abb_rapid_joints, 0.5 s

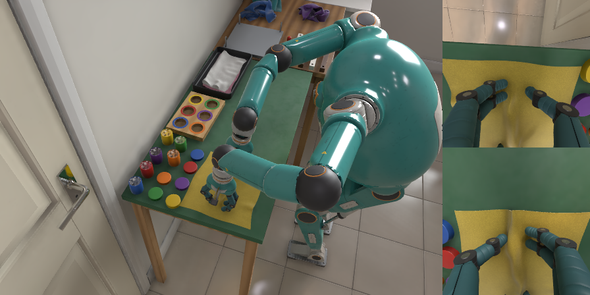R joints 117 -11 -75 56 78 -87 -89, 376 270 19, 8 0 -100, -100 -1 -8, 28, tips 0 -23 145, 12 22 146, -12 22 146. L joints 91 112 -87 124 90 -59 -146, 382 426 19, 8 0 -100, 100 -1 8, 28, tips 0 23 145, 12 -22 146, -12 -22 147. Torso joints 387. Base. Camera 180 1010 1009, 21 -62 -76, -94 -33 1
T_ROB_R: MoveAbsJ [116.9,-10.7,-75.0,55.8,78.5,-87.1,-89.4], vmax, fine, tool0;
T_ROB_R: g_MoveTo 28.5;
T_ROB_R: Set_thumb [0.0,-23.3,145.2];
T_ROB_R: Set_index [11.5,22.2,146.3];
T_ROB_R: Set_middle [-11.5,22.4,146.2];
T_ROB_L: MoveAbsJ [90.5,112.3,-86.8,124.2,90.3,-58.6,-146.0], vmax, fine, tool0;
T_ROB_L: g_MoveTo 28.3;
T_ROB_L: Set_thumb [0.0,23.5,145.3];
T_ROB_L: Set_index [11.5,-21.9,146.3];
T_ROB_L: Set_middle [-11.5,-21.9,146.7];
Set_torso [386.9];
Set_base [0.0,0.0,0.0];

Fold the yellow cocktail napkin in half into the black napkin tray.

T_ROB_R: MoveAbsJ [116.7,-10.9,-75.3,53.8,77.8,-86.2,-91.2], vmax, fine, tool0;
T_ROB_R: g_MoveTo 27.4;
T_ROB_R: Set_thumb [0.0,-23.4,145.2];
T_ROB_R: Set_index [11.5,22.2,146.6];
T_ROB_R: Set_middle [-11.5,21.1,147.1];
T_ROB_L: MoveAbsJ [90.2,110.6,-86.6,122.7,89.1,-57.8,-145.2], vmax, fine, tool0;
T_ROB_L: g_MoveTo 22.4;
T_ROB_L: Set_thumb [0.0,23.2,145.3];
T_ROB_L: Set_index [11.5,-21.7,146.3];
T_ROB_L: Set_middle [-11.5,-10.3,143.5];
